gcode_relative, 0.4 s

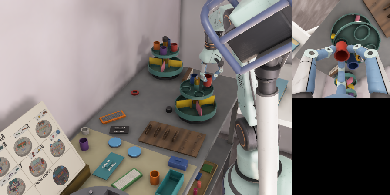R 206 -360 205, 1 0 -100, 99 17 1, 31, tips 0 -21 146, 20 12 147, -22 13 146. Base. Camera -8 947 1025, 30 -76 -58, -94 -35 -3

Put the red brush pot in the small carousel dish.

G91 G1 X-0.2 Y-0.4 Z-5.9 A0.1 B0.7 C0.4 S16.0
